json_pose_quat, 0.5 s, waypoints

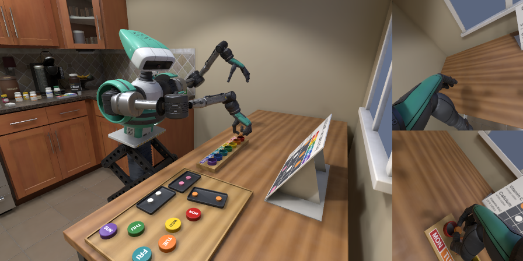R 533 164 51, -13 -3 -99, 95 29 -13, 6, tips 17 32 106, 18 61 108, 6 43 69, -10 41 61, -22 40 55. L 430 421 309, 1 0 -100, -91 -42 -1, 96, tips 15 12 123, 21 -106 124, 4 -106 125, -13 -107 122, -28 -104 102. Base. Camera 776 -893 464, -41 85 -34, 90 43 0
{"right": {"position": [0.533, 0.164, 0.051], "rotation": [0.043, -0.593, -0.802, 0.052], "gripper": 0.006, "thumb": [0.017, 0.032, 0.106], "index": [0.018, 0.061, 0.108], "middle": [0.006, 0.043, 0.069], "ring": [-0.010, 0.041, 0.061], "little": [-0.022, 0.040, 0.055]}, "left": {"position": [0.430, 0.421, 0.309], "rotation": [0.003, -0.844, 0.537, -0.003], "gripper": 0.096, "thumb": [0.015, 0.012, 0.123], "index": [0.021, -0.106, 0.124], "middle": [0.004, -0.106, 0.125], "ring": [-0.013, -0.107, 0.122], "little": [-0.028, -0.104, 0.102]}, "base": [0.000, 0.000, 0.000]}

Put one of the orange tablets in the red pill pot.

{"right": {"position": [0.533, 0.172, 0.040], "gripper": 0.004, "index": [0.018, 0.060, 0.108], "ring": [-0.010, 0.041, 0.062], "little": [-0.021, 0.040, 0.055]}}
